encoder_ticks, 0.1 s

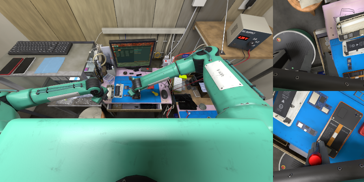R joints 79 13 -122 99 -123 49 -117, 491 29 64, 18 19 -97, 64 -76 -3, 6. L joints 51 57 -83 127 58 -82 -44, 394 239 134, 0 0 -100, 91 -42 0, 26. Torso joints 741. Base. Head 0 60. Camera 121 2 765, 50 0 -87, 0 -100 0
2947,2194,658,3170,649,2607,716,6,2633,2698,1100,3489,2702,1115,1549,26,741,0,0,2048,2047,2732

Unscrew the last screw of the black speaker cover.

2939,2190,672,3170,645,2641,782,0,2633,2699,1100,3490,2702,1115,1550,26,741,0,0,2048,2047,2732
